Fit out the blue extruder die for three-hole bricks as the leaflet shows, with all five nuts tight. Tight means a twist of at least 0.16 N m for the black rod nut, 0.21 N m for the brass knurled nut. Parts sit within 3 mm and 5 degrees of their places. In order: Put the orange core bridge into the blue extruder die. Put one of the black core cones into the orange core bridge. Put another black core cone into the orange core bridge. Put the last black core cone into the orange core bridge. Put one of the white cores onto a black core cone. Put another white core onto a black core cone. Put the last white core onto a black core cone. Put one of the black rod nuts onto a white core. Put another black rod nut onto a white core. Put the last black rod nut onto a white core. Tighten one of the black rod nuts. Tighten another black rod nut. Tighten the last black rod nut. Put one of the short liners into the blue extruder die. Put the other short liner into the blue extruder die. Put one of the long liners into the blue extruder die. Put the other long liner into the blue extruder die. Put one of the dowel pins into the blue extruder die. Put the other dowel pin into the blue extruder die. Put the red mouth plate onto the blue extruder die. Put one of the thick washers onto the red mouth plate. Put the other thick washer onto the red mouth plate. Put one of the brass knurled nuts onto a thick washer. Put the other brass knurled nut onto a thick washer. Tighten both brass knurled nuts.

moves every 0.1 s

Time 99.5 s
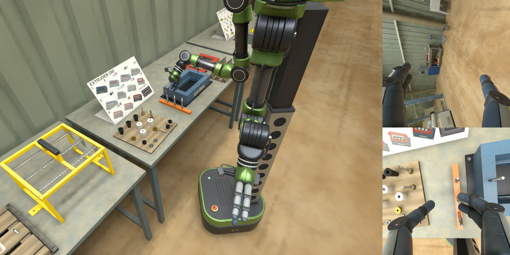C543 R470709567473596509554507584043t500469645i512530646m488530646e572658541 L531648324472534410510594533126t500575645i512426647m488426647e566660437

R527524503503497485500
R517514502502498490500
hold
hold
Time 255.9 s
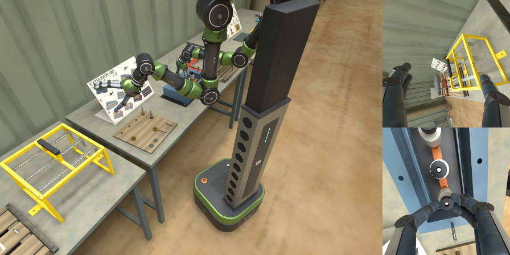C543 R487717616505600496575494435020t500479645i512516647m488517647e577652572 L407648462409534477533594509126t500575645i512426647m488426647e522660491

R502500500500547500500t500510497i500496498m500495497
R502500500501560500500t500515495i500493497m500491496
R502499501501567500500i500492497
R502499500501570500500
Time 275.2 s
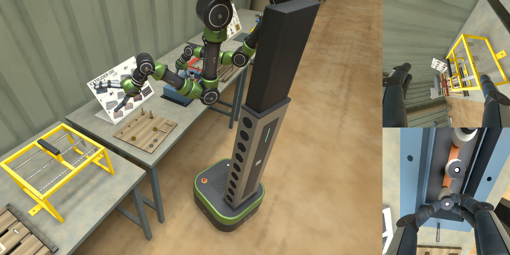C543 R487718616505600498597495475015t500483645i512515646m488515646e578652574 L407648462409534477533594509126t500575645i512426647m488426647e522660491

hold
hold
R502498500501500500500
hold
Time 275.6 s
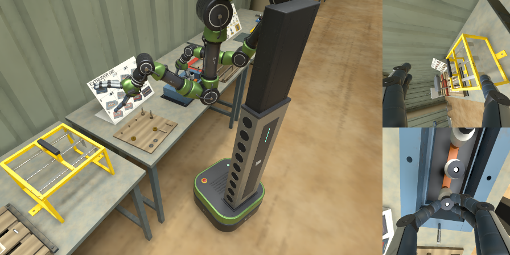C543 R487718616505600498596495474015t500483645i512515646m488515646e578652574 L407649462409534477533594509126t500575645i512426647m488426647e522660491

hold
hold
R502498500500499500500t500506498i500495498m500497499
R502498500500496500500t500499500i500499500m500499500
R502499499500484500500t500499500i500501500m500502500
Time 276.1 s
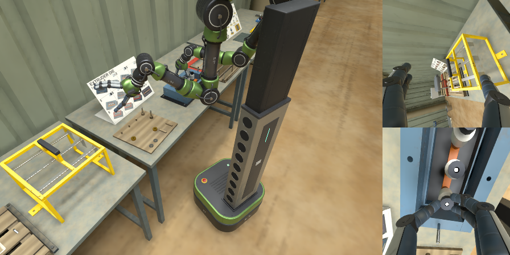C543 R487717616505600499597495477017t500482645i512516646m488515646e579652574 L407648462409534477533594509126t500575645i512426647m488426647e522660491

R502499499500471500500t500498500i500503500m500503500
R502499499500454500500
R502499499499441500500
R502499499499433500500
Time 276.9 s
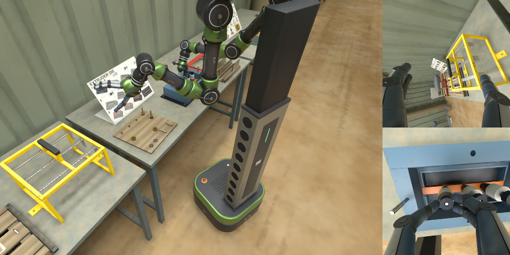C543 R488718616502600506543494590022t500480644i512519646m488518646e568645584 L407648462409534477533594509126t500575645i512426647m488426647e522660491

R502498499499429500500t500501500
R503498499499429499500
R503498500499429499500
R503498500499429499500
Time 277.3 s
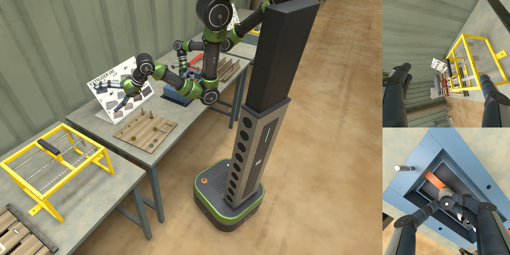C543 R488718616497600506462494592021t500480645i512519646m488518646e556635589 L407649462409534477533594509126t500575645i512426647m488426647e522660491

R503498500499429499500
R503498499500428499500
R503498500500428499500
R502498500500428499500
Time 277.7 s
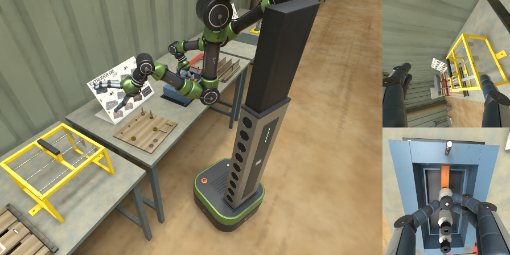C543 R488718616494600502406494534021t500480645i512519646m488518646e548627588 L407649462409534477533594509126t500575645i512426647m488426647e522660491

R502498500500429499500
R502499500501429500500t500499500
R502499500501429500500
R502499500501429500500
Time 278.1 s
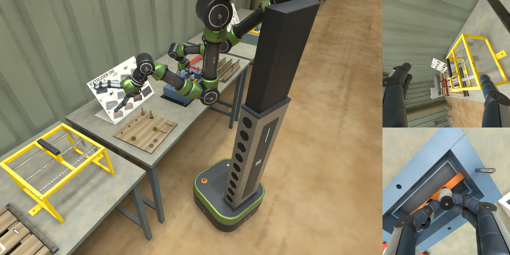C543 R488717616494600497407494464022t500479645i512519646m488518646e551634581 L407649462409534477533594509126t500575645i512426647m488426647e522660491

R501499501501428500500i500501500m500501500
R501499501501428500500m500502501
R501499501501428500500t500499501
R501499500501429501500
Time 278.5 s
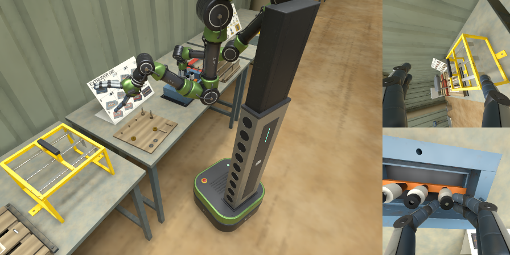C543 R488717617499600494474494404024t500478645i512520646m488520647e562644575 L407648462409534477533594509126t500575645i512426647m488426647e522660491

R501500499501429501500i500501501
R501500499501429501500
R501499500501430502500m500501500
R500499500500437502500
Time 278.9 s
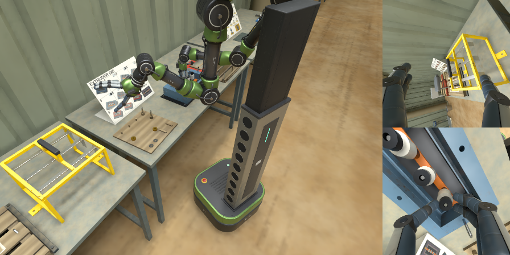C543 R488717616504600495553493416025t500478646i512521647m488520647e574651572 L407648462409534477533594509126t500575645i512426647m488426647e522660491

R500498501500447502500
R500499501500466502500
hold
R501500500500494501500
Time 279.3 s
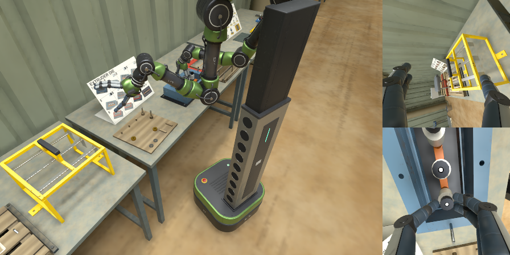C543 R487717617504600497581495442026t500478646i512521647m488521647e578652573 L407648462409534477533594509126t500575645i512426647m488426647e522660491

hold
hold
hold
R502499500500502500500t500506500i500495500m500495500
R502499499500503500500
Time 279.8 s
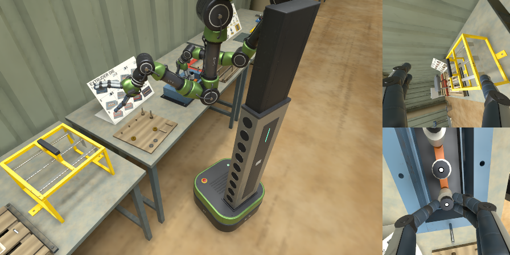C543 R487717617504600497581495441021t500480646i512519647m488519647e578652573 L407648462409534477533594509126t500575645i512426647m488426647e522660491

R501499499500504500500t500506500i500494500m500495500
R502499499500506500500t500502499i500498500m500498500
R502499499500518500500t500507497i500496498m500496498
R502500500500532500500t500512495i500493497m500493497
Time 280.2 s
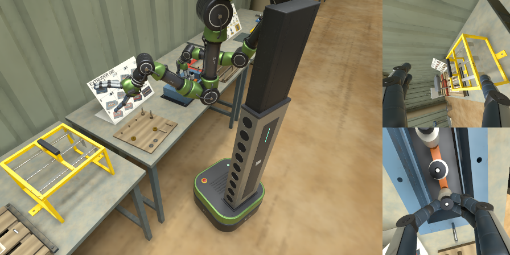C543 R487717616504600496573494431018t500481646i512516647m488517647e577652572 L407648462409534477533594509126t500575645i512426647m488426647e522660491

R502500500500548500500t500515494i500491496m500490496
R502499500500559500500
R502499500501567500500
R502499500501570500500
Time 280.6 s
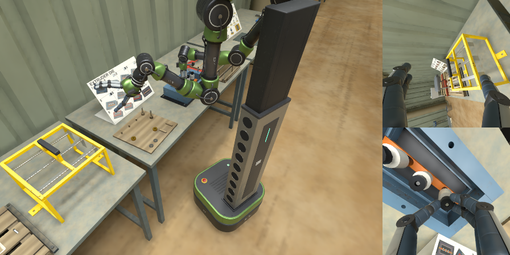C543 R488718616501600494524493403016t500482645i512515646m488516646e572650572 L407648462409534477533594509126t500575645i512426647m488426647e522660491

R502499500501571500500
R502498499501571499500
R503498499501571499500
R502498499500571499500
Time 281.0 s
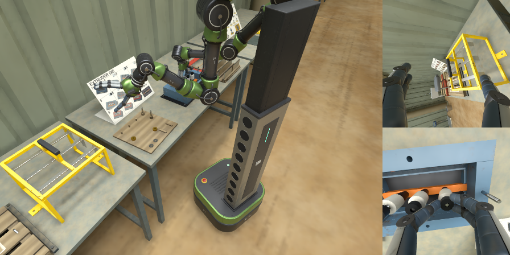C543 R488718616496600495445494417016t500482645i512515646m488516646e560642576 L407648462409534477533594509126t500575645i512426647m488426647e522660491

R502498499500571499500
R502498499499571499500
R502498499499571499500
R502498499499571499500
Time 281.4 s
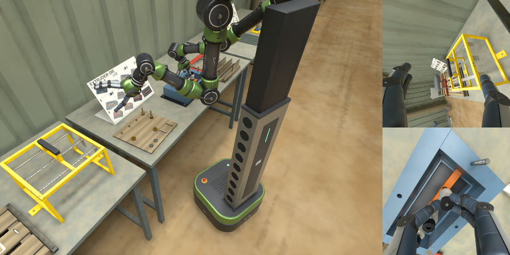C543 R488718616494600500400494493016t500482645i512515646m488516646e550632583 L407648462409534477533594509126t500575645i512426647m488426647e522660491

R502498499499571499500
R502498498499571499500
R502498499499572500500
R501498499499572501500
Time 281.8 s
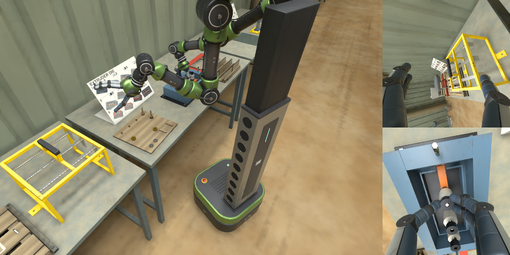C543 R488718616496600505428494569016t500482645i512515646m488516646e548627589 L407649462409534477533594509126t500575645i512426647m488426647e522660491

R501498499499572501500
R501498499498571501500
R501498500498571501500
R501499500499571501500
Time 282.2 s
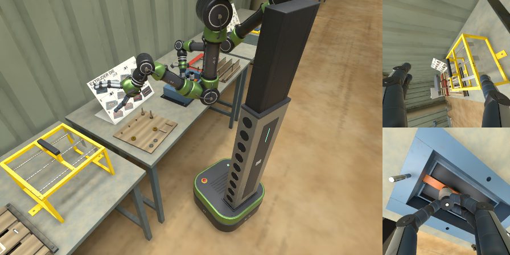C543 R487718616501600506501494600016t500482645i512515646m488516646e558637588 L407648462409534477533594509126t500575645i512426647m488426647e522660491

R501499500499572501500
R501499500500572502500
R501499500500572502500
R502499500500571502500
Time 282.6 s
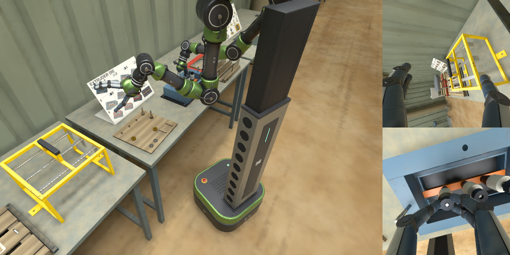C543 R487718616506600504574493567016t500483645i512515646m488516646e570646583 L407648462409534477533594509126t500575645i512426647m488426647e522660491

R501499501500571502500
R501499501501570502500
R500499501501563502500
R500498501501552502500
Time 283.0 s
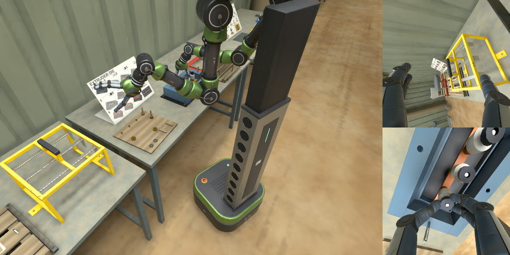C543 R488718616507600500600493503016t500483645i512515646m488516646e577651576 L407649462409534477533594509126t500575645i512426647m488426647e522660491

R500498501501534502500
R500498500501518502500
R501498500
hold
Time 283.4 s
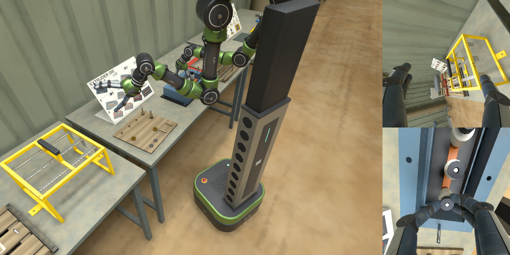C543 R487718616505600498596495473016t500483645i512515646m488516646e579652574 L407648462409534477533594509126t500575645i512426647m488426647e522660491

hold
hold
R501499499500498500500t500506498i500496499m500495498
R501499499500495500500t500499500i500499500m500499500
R502499499500484500500t500498500i500501500m500501500
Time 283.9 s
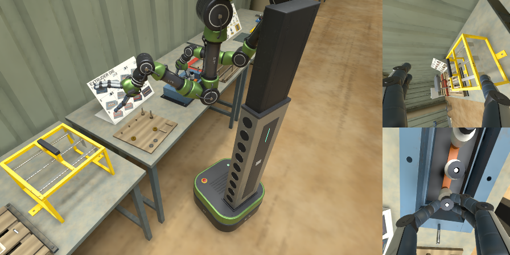C543 R487718616505600499597495475017t500481645i512515646m488517646e579652574 L407648462409534477533594509126t500575645i512426647m488426647e522660491

R502499499500470500500t500498500i500503500m500503500
R502499499500453500500
R502499499500440500500
R501499499499431500500
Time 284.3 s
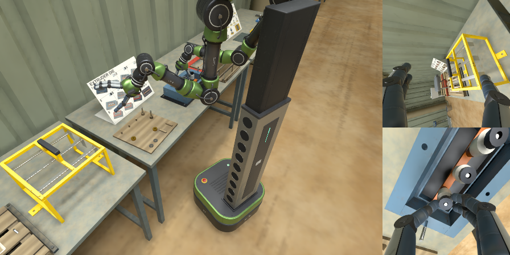C543 R488718616506600502598493521023t500479646i512518646m488519646e577651577 L407648462409534477533594509126t500575645i512426647m488426647e522660491

R501499499499428501500
R501498500499427501500
R502498499499427501500t500501499
R502498499499426500500
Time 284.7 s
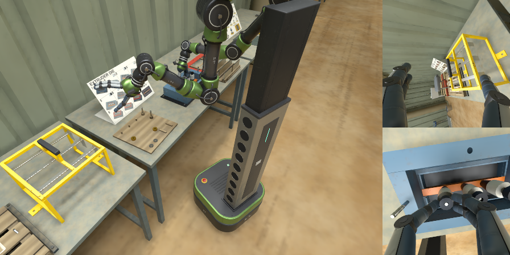C543 R488718616503600506549493587022t500479645i512518646m488520646e568645584 L407648462409534477533594509126t500575645i512426647m488426647e522660491

R502498499499426500500
R502498499499427499500
R503498500499427499500
R503498500499427499500
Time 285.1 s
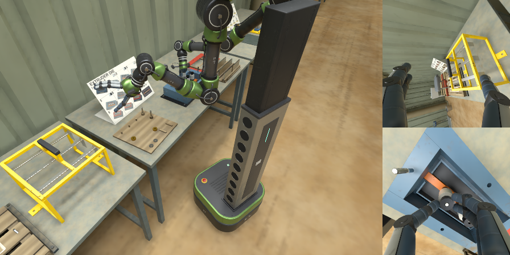C543 R488718616497600506467494594022t500480645i512518646m488520646e555634589 L407648462409534477533594509126t500575645i512426647m488426647e522660491

R503498500499427499500t500499501i500501500m500501500
R503498499500427499500
R503498500501427499500
R503498500501426499500i500501500
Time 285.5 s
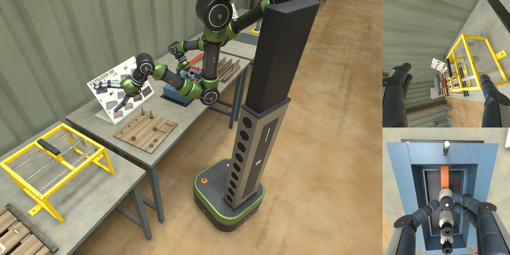C543 R488718616494600501407494537024t500478645i512519646m488520646e547627588 L407649462409534477533594509126t500575645i512426647m488426647e522660491

R503498501501426499500i500501500
R503499501501426499500i500501500
R502499501501427500500
R501499501501427500500i500501500
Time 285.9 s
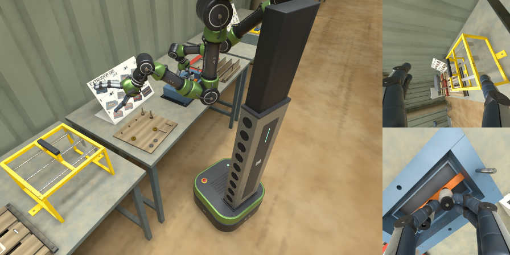C543 R488718616495600496411494455025t500478646i512520646m488520646e552635580 L407648462409534477533594509126t500575645i512426647m488426647e522660491

R501499501502427501500
R501499501502426501500
R501499501502428501500
R500499501502435501500
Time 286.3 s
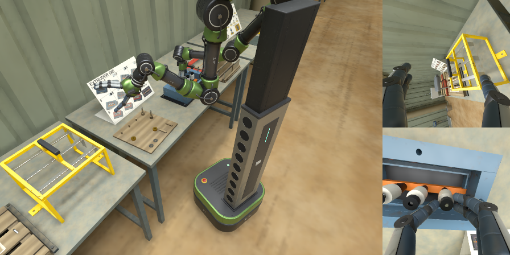C543 R488718616499600493475494403025t500478646i512521646m488520646e564645574 L407648462409534477533594509126t500575645i512426647m488426647e522660491

R500499501501446501500
R500499501501464501500
hold
hold
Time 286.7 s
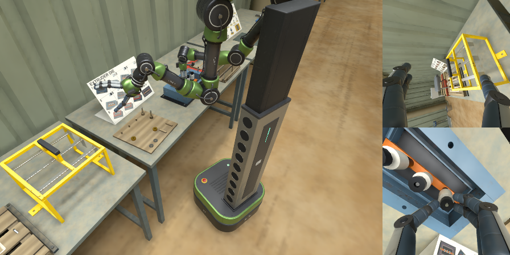C543 R488718617502600495524495403025t500478646i512521646m488520646e571649572 L407648462409534477533594509126t500575645i512426647m488426647e522660491

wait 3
R502499500
hold
R502500500
hold
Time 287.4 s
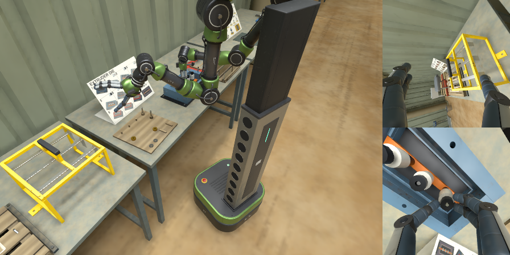C543 R488718617502600495525495403025t500478646i512521646m488520646e572650572 L407648462409534477533594509126t500575645i512426647m488426647e522660491

hold
hold
R501499500500501500500t500504500i500497500m500496500
R501499500500503500500t500505500i500496500
R501499500500504500500t500505500i500496500m500496500
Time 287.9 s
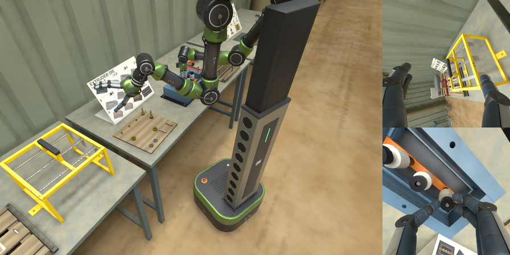C543 R488718617502600495524495403020t500481646i512519646m488518647e571650572 L407648462409534477533594509126t500575645i512426647m488426647e522660491

R502499499500505501500t500502500i500496500m500501500
R502499499500508501500t500500499i500496500
R502499499500512500500t500505498i500498499m500496499
R502500500500519500500t500515494i500492497m500489497
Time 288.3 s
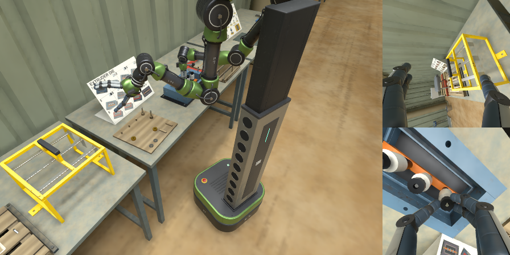C543 R488718617501600495515495401018t500482645i512516646m488518646e571649572 L407648462409534477533594509126t500575645i512426647m488426647e522660491

R502499500500527500500t500517493i500491496m500488496
R502499499500537500500t500518493i500489496m500487496
R502499499500545500500t500519491i500487495m500485494
R502499499500550500500t500520491i500486495m500484494
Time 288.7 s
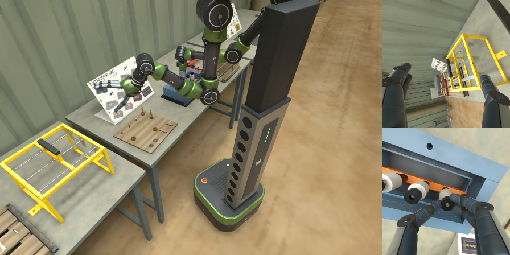C543 R488718617498600495477494403014t500484645i512515646m488516646e565646574 L407648462409534477533594509126t500575645i512426647m488426647e522660491

R502499499500552499500t500523489i500485494m500482493
R502498499500547499500t500525488i500483493m500481492
R502498499500540499500t500524488
R502498499500532500500
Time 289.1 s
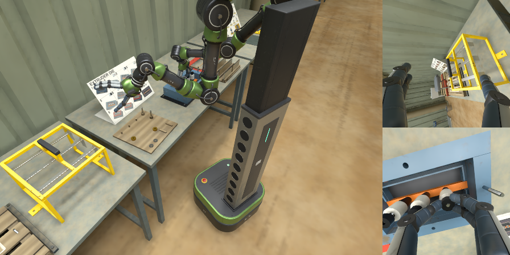C543 R488718617496600496433494426013t500485644i512515646m488516646e557640577 L407648462409534477533594509126t500575645i512426647m488426647e522660491

R502498499500525500500
R502498499500521500500
R501498500500520500500
R501498500500520500500
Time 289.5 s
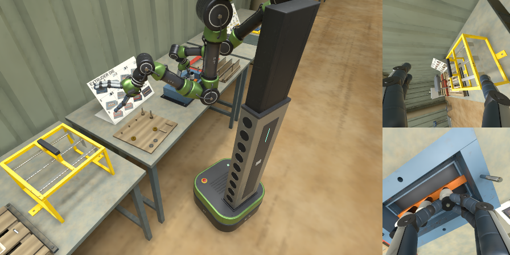C543 R488718616495600498413495451013t500485644i512515646m488516646e553636580 L407648462409534477533594509126t500575645i512426647m488426647e522660491

R501498500500520500500
R502498500500519500500
R502498500500519500500
R502498500500519500500
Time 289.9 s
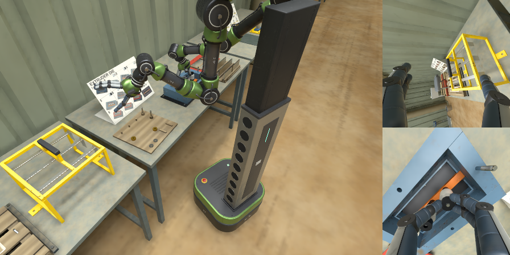C543 R488718616495600499405495470013t500485644i512515646m488516646e551633582 L407648462409534477533594509126t500575645i512426647m488426647e522660491

R501498500500519500500
R502498500499519500500
R502498500499520500500
R502498500500520500500
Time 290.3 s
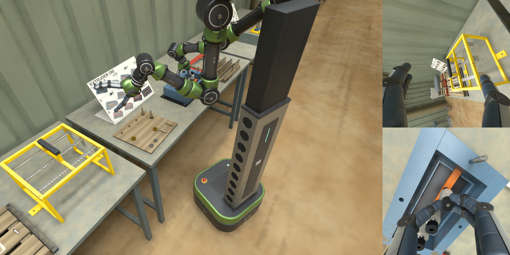C543 R488718616495600500400495495013t500485644i512515646m488516646e548630584 L407648462409534477533594509126t500575645i512426647m488426647e522660491

R502498500500520500500
R502498500500519500500m500480491
R502498500500519500500
R502498500500519500500
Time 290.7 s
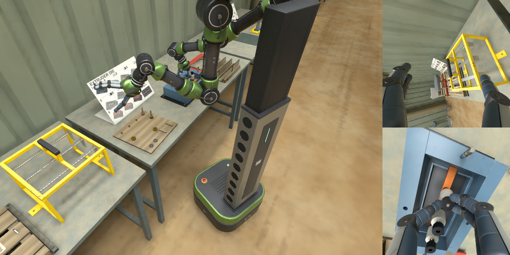C543 R488718616495600501402495517013t500485644i512515646m488516646e547628586 L407648462409534477533594509126t500575645i512426647m488426647e522660491

R502498500500520500500
R502498500500520500500
R502498501500519500500
R502498501500519500500
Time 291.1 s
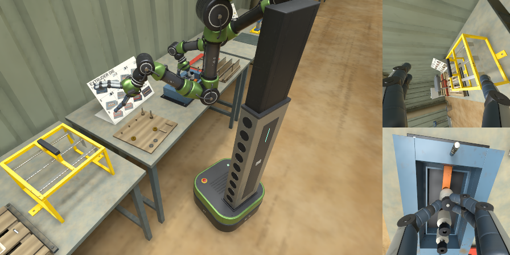C543 R488718616495600502407495536013t500485644i512515646m488516646e546626588 L407649462409534477533594509126t500575645i512426647m488426647e522660491

R502498501500519500500
R502498501500520501500
R502498501500520501500
R502498501500520501500
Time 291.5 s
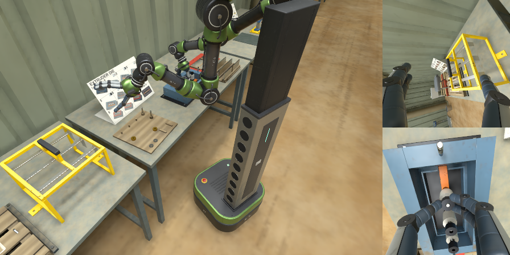C543 R488718616496600503419495559013t500485644i512515646m488516646e548627589 L407649462409534477533594509126t500575645i512426647m488426647e522660491

R502498501500519500500
R502498501500519500500
R502498500500520500500
R502498500500520500500
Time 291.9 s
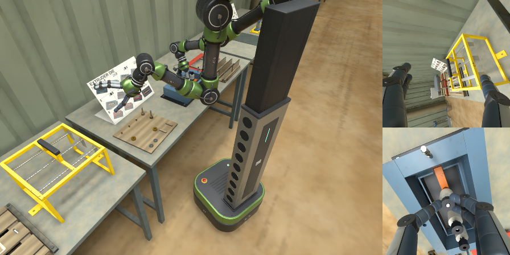C543 R488718616497600504434495575013t500485644i512515646m488516646e549628590 L407649462409534477533594509126t500575645i512426647m488426647e522660491

R502498501500519501500
R503498501500516501500
R503498501500512501500t500523489i500483492
R503498501500509500500
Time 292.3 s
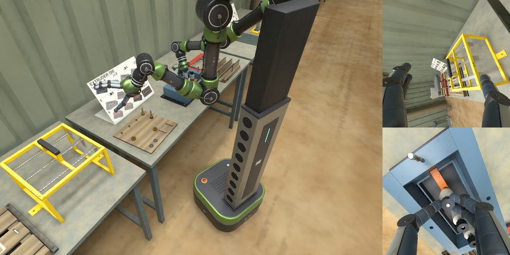C543 R488718616497600505449495586013t500485644i512515646m488516646e552631590 L407649462409534477533594509126t500575645i512426647m488426647e522660491

R502499500500499500500
hold
hold
hold
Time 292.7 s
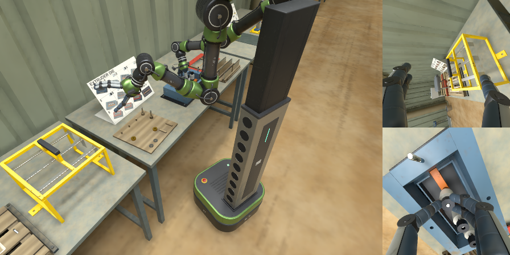C543 R488718616498600505448495585013t500485644i512514645m488516646e551630590 L407648462409534477533594509126t500575645i512426647m488426647e522660491

hold
Rt500519492i500486494m500483493
Rt500507497i500494498m500493498
Rt500499500i500501500m500501500
Rt500498500i500502500m500502500
Rt500498500i500503500m500503500
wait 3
R502499499500499500500
